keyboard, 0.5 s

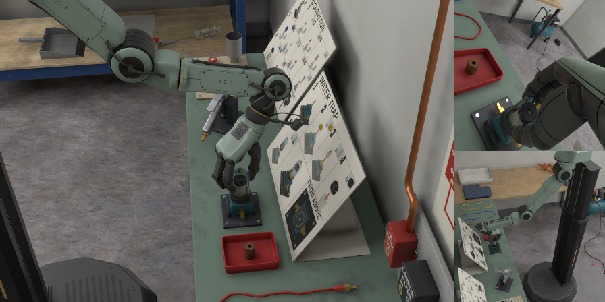R -2 1114 1201, 0 100 0, -82 0 -58, 45, tips 20 23 149, 31 87 150, 8 87 150, -14 51 68. Camera 1226, -2 65 76, 100 3 0

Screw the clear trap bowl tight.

> a1 f1 q33 z9 thumb 0 -5 0 index 0 5 0 middle 0 6 0 ring 0 0 6
